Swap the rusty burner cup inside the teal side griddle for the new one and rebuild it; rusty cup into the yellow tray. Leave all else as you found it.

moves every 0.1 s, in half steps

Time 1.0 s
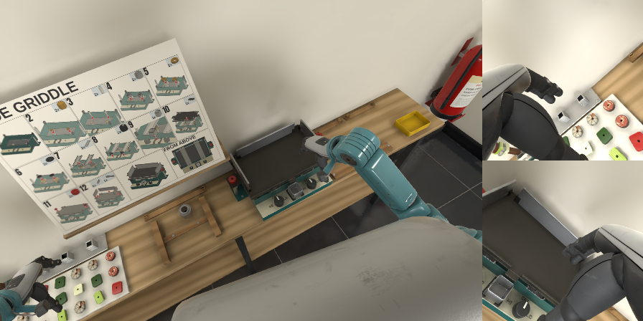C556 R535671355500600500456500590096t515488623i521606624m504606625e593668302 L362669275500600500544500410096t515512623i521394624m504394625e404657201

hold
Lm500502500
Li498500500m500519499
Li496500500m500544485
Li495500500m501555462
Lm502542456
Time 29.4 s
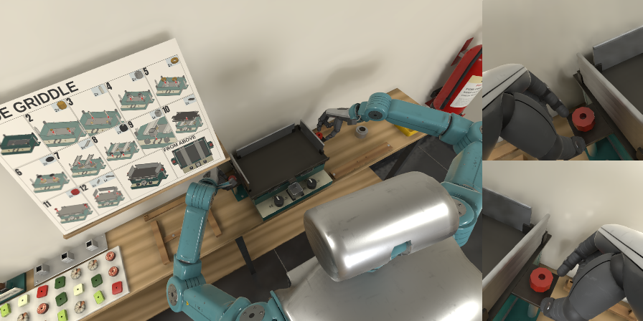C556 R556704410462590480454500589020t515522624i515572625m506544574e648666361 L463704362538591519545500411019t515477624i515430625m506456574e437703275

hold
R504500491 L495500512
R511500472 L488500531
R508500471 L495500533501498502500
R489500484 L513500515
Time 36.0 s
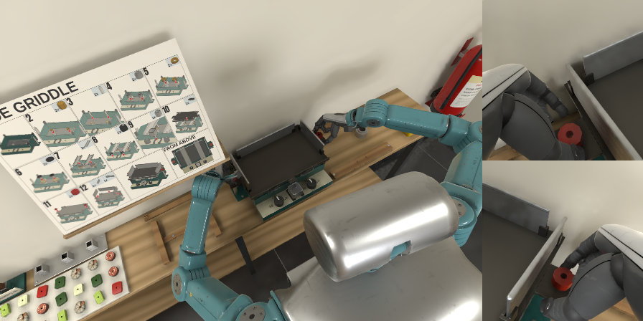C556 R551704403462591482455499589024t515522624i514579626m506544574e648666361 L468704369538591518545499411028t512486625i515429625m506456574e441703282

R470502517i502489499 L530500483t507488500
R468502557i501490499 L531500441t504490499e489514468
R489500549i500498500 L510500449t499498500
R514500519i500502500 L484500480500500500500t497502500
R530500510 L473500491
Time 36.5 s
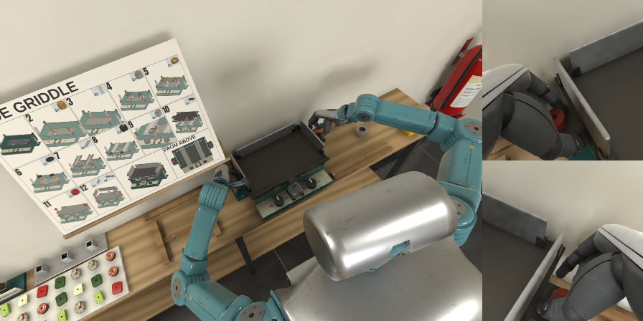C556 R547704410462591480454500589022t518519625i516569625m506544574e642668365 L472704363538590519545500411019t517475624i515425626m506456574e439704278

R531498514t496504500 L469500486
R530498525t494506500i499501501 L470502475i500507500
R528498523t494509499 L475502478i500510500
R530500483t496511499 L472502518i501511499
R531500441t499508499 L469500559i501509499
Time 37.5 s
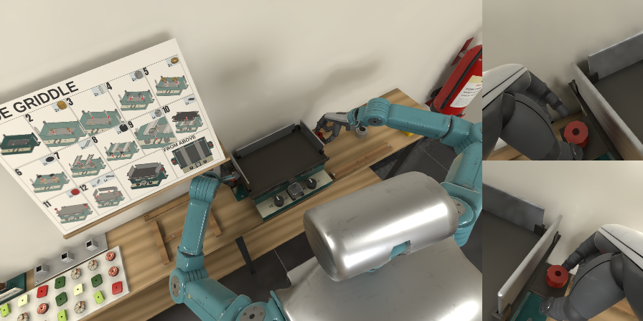C556 R553704405462591482455499589023t515523624i513578626m506543574e648667361 L466704368538591518545499411026t509484624i516429625m506456574e439702280

R472502477i502491499 L529502523t509492499
R471502517i502489499e471500523 L530500483t507489499
R470502556i501491498 L529500442t503491499
R487498549i500498499 L508500450t499498500
R514500521i499502500 L486500479t497502500
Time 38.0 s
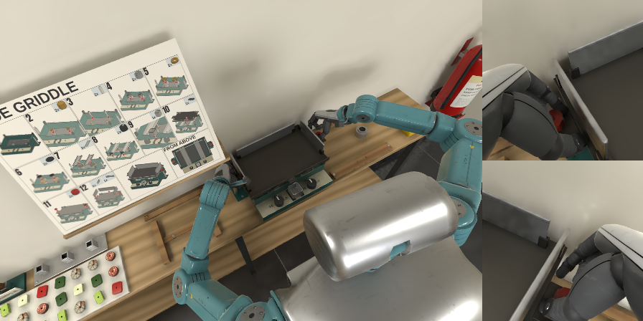C556 R546704409463591480454500589020t516520624i516568624m506543574e642668366 L473704363538590520545500411018t518475624i516428625m506456574e440705279

R531498512i499504501 L473500491i499501500
R532498516t497504500 L467500487
R528498523t496506500 L469502478i499506499
R525498522t496509499 L475502478i499509499
R530500483t497511498 L472502518i500510499
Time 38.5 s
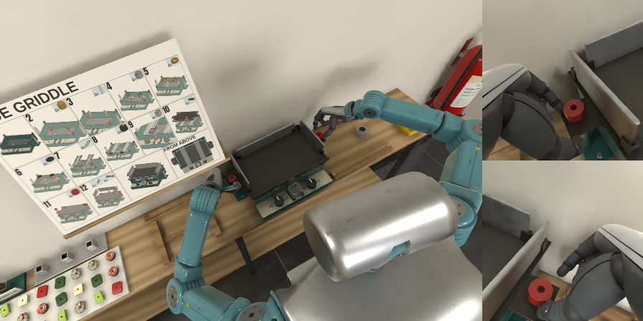C556 R553704413462591481454500589023t514519625i515571625m506544574e645667364 L466704359538591519545500411021t516477624i515426625m506456574e437704273

R531502441 L469500559i500507499
R510500449t501500500 L491498548i500501500
R486500479t501497501 L516498518i500498500
R471500492 L527500509
R469502486i501496500 L529502515t502497500i500498500
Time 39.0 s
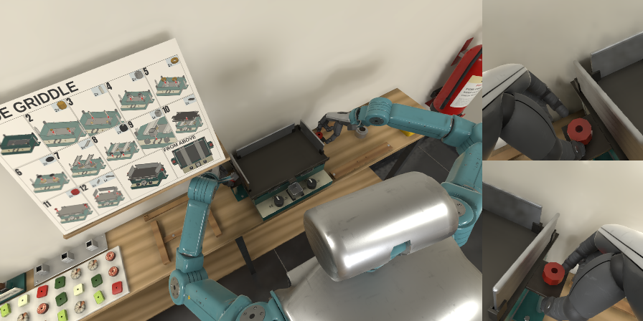C556 R554704405462591482455499589022t514523624i514577626m506544574e649666360 L465704367538591519545499411024t513483624i515430625m506456574e439703280

R472502477i502493500 L528502523t503494500
R475502478i502490500 L523500521t503491500
R472502518i501489499 L526500482t501490500
R471500558i500493499e454502534 L529500442t500493500
R489500549i499500500e473498520 L510502449t499500500
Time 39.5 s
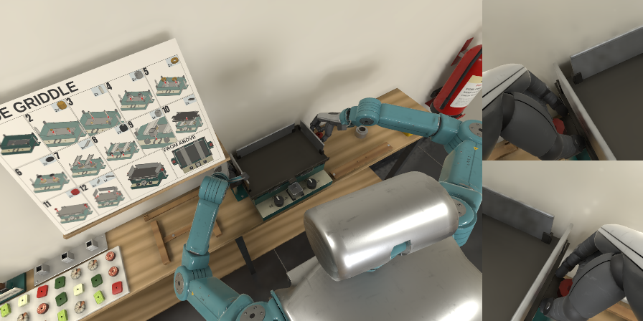C556 R547704406462591481454500589019t514522625i516569625m506544574e643668365 L472704367538591519545500411018t516476625i515429625m506456574e441704280

R514498521i499503500 L486500479t499503500
R530500510 L473500491
R531500514t497504499 L467500487i499505500
R525498522t497507499 L472502477i500508500
R522500525t498509498 L479502477i501509499
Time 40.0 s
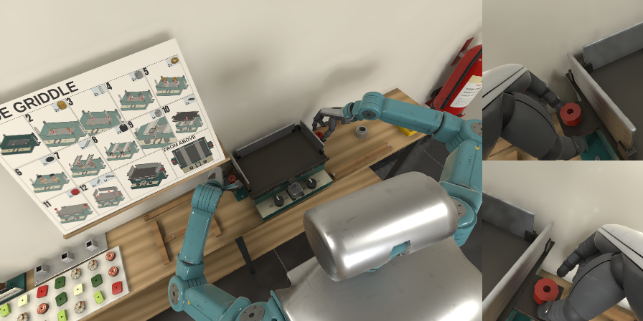C556 R552704412463591481454500589025t514517625i515571625m506544574e645667364 L467704360538591520546500411022t516478625i514424626m506456574e438704274

R521500500t500509499 L482502501i501509499
R516500470 L485500529
R496498466t501500500 L506496534i500501500
R476496476t501497500 L524494524i500498500
R478496488 L520496513i500497500
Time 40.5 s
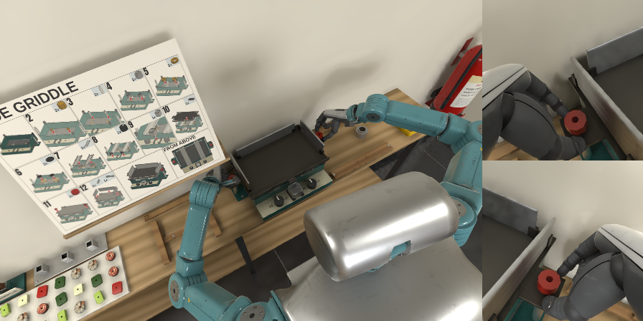C556 R553703409462591481454499589017t514525624i515571625m506544574e647666362 L466703364538591519545500411019t516478625i515432625m506456574e439703278

Rt501498501
L502500499
hold
Rt500503500i500498500 Lt500496500i500502500
Rt500506500i500495500 Lt500494500i500504500
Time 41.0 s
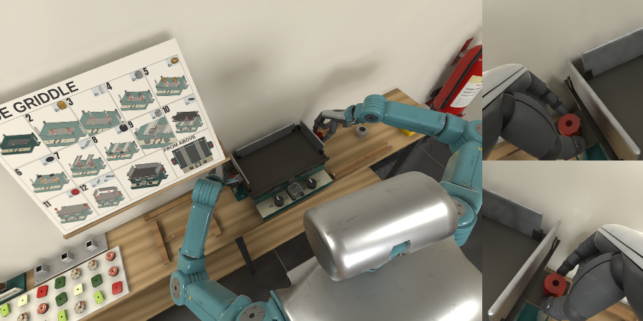C556 R552703408462591481454500589018t515523625i515570625m506544574e646667363 L467703365538591519545500411018t516476625i515430625m506456574e439704279

Rt500506500
Rt500505500i500495500 Lt500495500i500504500
Rt500505500i500495500 Lt500495500i500504500
Rt500503499i500498499 Lt499500500i500504500
Rt500508498i501493498m500500498 Lt500497499i500502499
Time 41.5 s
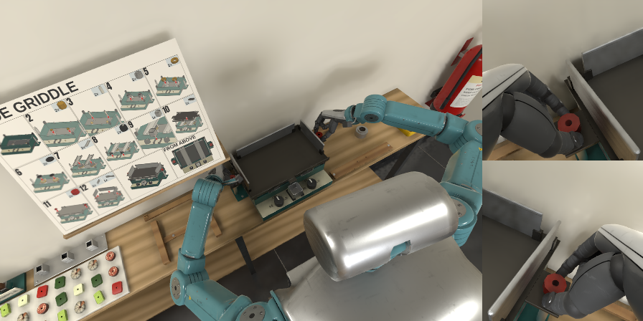C556 R552703408462591481454500589012t515528625i515567625m506544574e646667363 L467703365538591519545500411012t515472625i515434626m506456574e439704279

Rt501513496i502488496m500500497 Lt500492497i501507498m500500498
Rt501514496i502486496m500500497 Lt501485496i501512497m500500497
Rt501514496i502486496m500500497 Lt501485496i502513497m500500497
Rm500500497 Li502513496m500500497
Rm500500497 L500498500m500500497
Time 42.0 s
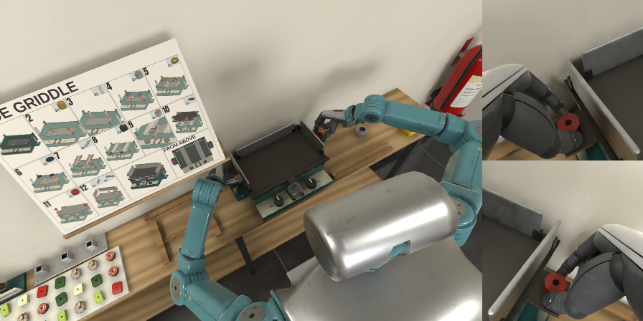C556 R552703408462591481454500589010t515530624i515566625m506544569e646667363 L467703365538591519545500411010t516470624i516435625m506456570e439704279

R500498500m500500497 Lm500500497
R500496500 L500496500m500500497
R500494500m500500497 L500494500
R500494500 L500494500m500500497
R500492500m500500497 L498492499
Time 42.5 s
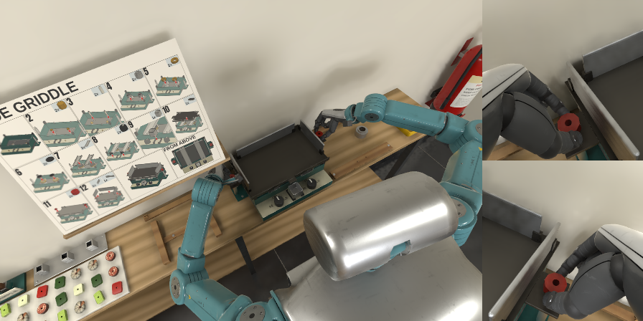C556 R552702408462591481454500589010t515530624i515566625m506544565e646666363 L467702365538591519545500411010t516470624i516435625m506456567e439703279

R509488504 L490488493m500500497
R524484505 L476486482
R549494511m500501499 L459498460
R565510510 L449516440m500499498
R562542497 L464544427e478516400
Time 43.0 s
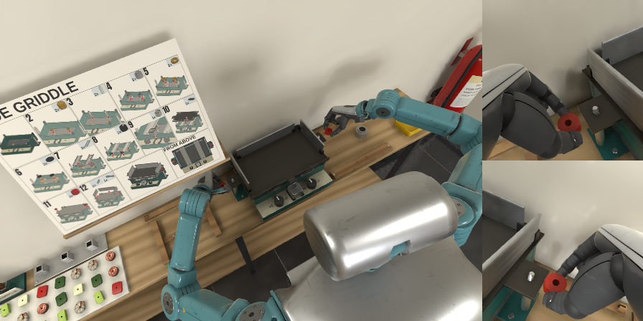C556 R562702410462591481454499589010t515530624i515566625m506545563e652665358 L459702355538590520546500411010t516470624i516435625m506455563e435703270

R547572482 L489568424e489524391
R533588472 L504582426
R527588469 L506582427
R519580472 L505576436
R514570477 L505568446
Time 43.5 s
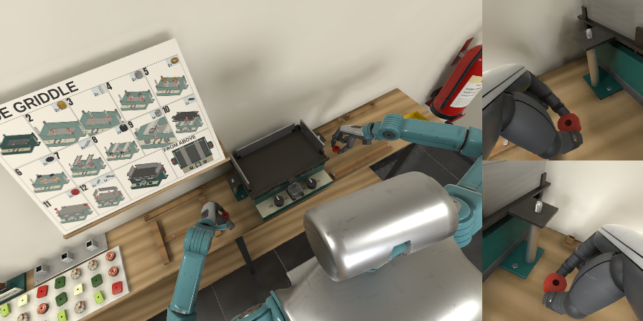C556 R570723403462591481454499589010t515530624i515566625m506545563e659665351 L459723336538591520545500411010t516470624i516435625m506455562e435708242

R507554488 L503558468
R503538497 L501544487
R500520500 L499524498
hold
L500502500
hold
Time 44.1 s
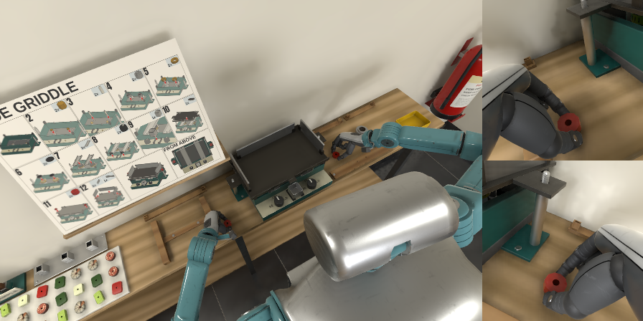C556 R571730402462591481454500589010t515530624i515566625m506545563e658667350 L460730333538591519545500411010t516470624i516435625m506455562e438709234

Rt501510497i501489497 Lt501489497i501510497
Rt500503499i500496499 Lt500496499i500503499
R500500500t500499500i500501500 Lt500501500i500499500
Rt500499500 L500500500t500502500i500499500
Rt500498500i501502500 Lt500502500i501499500
